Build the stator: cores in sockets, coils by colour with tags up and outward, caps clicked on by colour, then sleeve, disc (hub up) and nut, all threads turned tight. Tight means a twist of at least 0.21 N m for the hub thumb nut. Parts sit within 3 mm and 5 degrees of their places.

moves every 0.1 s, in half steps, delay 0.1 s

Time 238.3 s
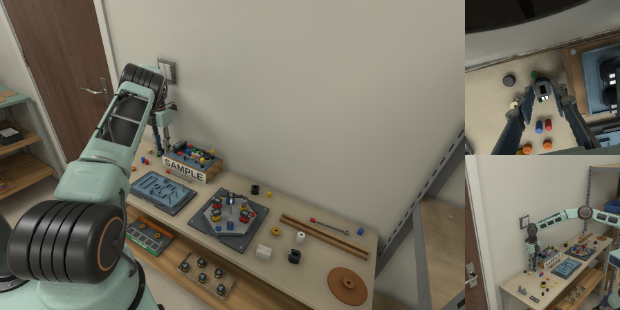C534 R433646475501600501587500451029e449551392

hold
R500500500500500500493
hold
hold
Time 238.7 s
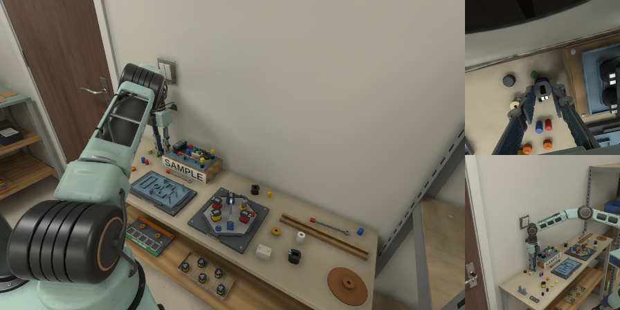C534 R433646475501600501587500451029e449551392

R500482500
R502460498
R507424493
R515398482500498500500
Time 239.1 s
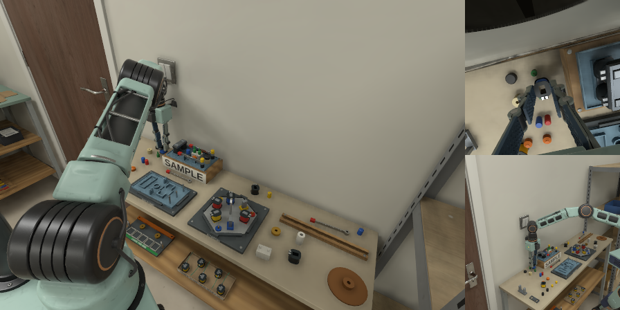C534 R433640475501600501587500451029e449549391

R532390456500494502500e540406457
R552404428498490502500e557392437
R571436406498486500500e561392423
R579466393498484500500
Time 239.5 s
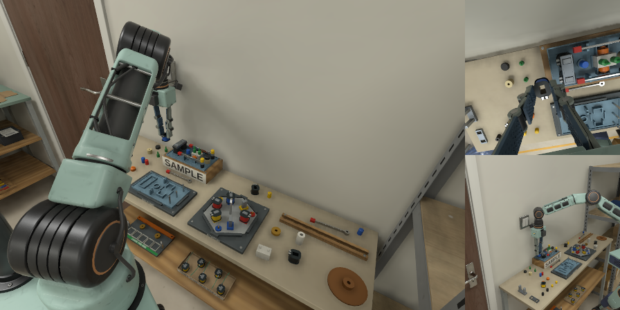C534 R442618463500600502590500456029e457529381

R579490389496484501500
R583496388496484501500
R581500390498484500500
R581500388498484500500
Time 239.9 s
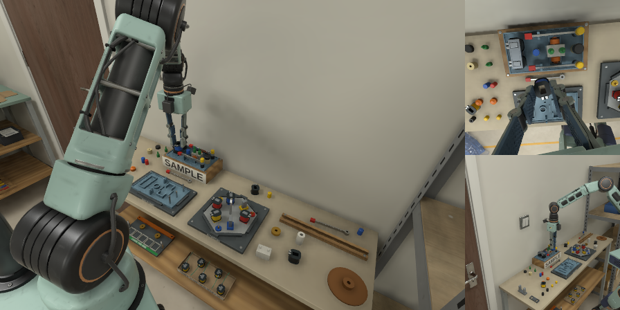C534 R460616439500600502594500467029e468510362

R579500389498484500500
R583500390498484500500
R581500392496484499500
R581500392496484499500
